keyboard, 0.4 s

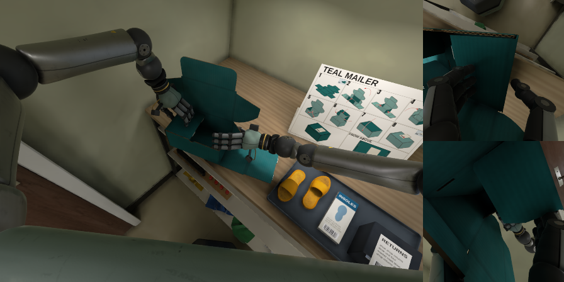R 48 559 438, -90 17 40, -44 -43 -79, 126, tips 0 -84 140, 23 82 142, 0 81 143, -23 82 143. L -131 542 501, 27 96 -4, -87 26 41, 64, tips 0 42 145, 23 -41 147, 0 -40 147, -23 -40 147. Base. Head 6 54. Camera 1481, 0 82 58, 100 0 0

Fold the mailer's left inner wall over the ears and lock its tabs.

R> thumb 0 1 0 L> d1 f10 i1 x3 thumb 0 -4 0 index 0 1 0 middle 0 2 0 ring 0 1 0
